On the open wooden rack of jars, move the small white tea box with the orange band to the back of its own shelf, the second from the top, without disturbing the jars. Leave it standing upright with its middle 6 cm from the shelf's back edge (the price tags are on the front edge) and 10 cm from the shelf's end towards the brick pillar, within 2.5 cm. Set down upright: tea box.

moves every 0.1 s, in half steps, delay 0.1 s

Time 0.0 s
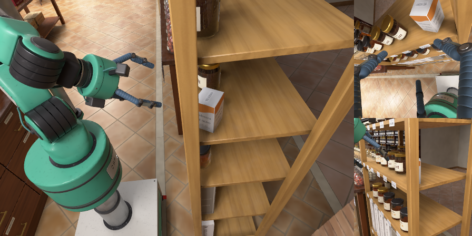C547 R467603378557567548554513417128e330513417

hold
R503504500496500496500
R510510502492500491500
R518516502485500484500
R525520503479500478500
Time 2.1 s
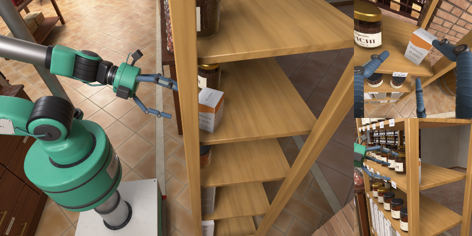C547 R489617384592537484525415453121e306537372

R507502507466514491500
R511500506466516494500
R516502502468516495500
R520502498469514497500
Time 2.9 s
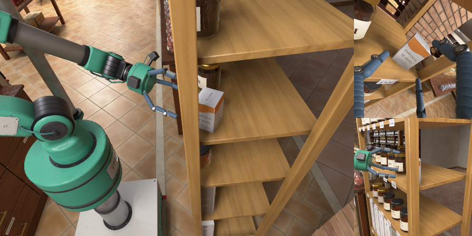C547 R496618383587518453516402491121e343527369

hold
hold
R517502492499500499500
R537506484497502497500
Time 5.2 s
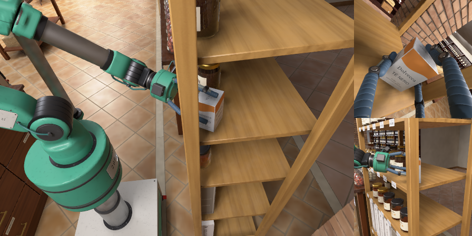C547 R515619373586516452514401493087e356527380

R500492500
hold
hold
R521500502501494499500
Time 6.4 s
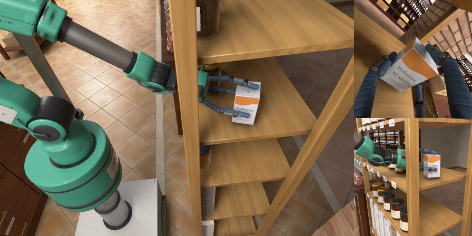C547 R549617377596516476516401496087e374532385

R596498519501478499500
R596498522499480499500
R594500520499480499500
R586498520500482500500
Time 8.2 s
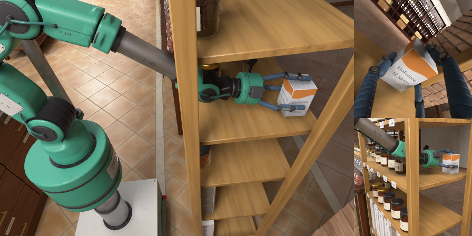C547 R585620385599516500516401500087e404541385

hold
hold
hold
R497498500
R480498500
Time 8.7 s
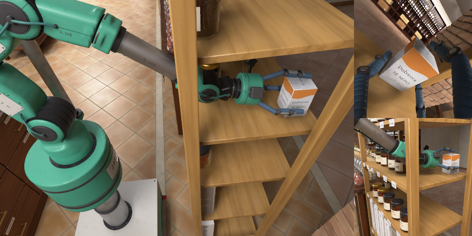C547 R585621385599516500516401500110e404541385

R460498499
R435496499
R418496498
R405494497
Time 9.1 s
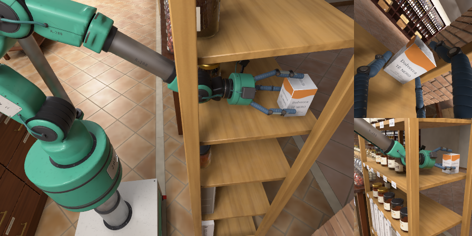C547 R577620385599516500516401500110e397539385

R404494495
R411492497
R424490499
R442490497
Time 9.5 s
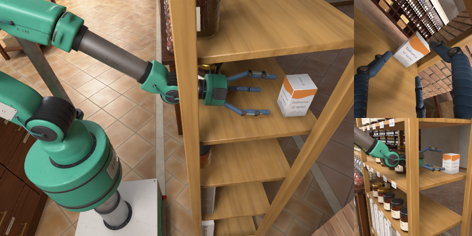C547 R557619385599515500515401500110e378536385

R462492498
R482496498
hold
hold
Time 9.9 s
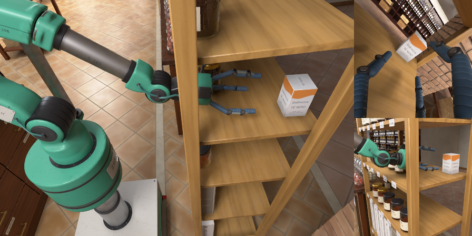C547 R548617384599516500516401500110e368535385

hold
hold
hold
hold
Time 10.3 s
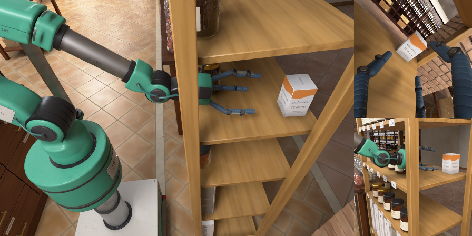C547 R548617384599516500516401500110e368535385

hold
hold
hold
hold
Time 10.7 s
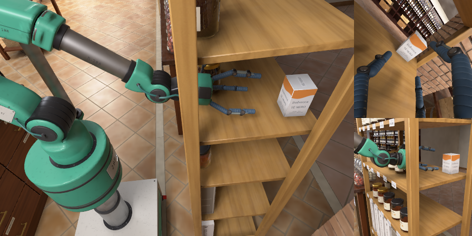C547 R548617384599516500516401500110e368535385

done
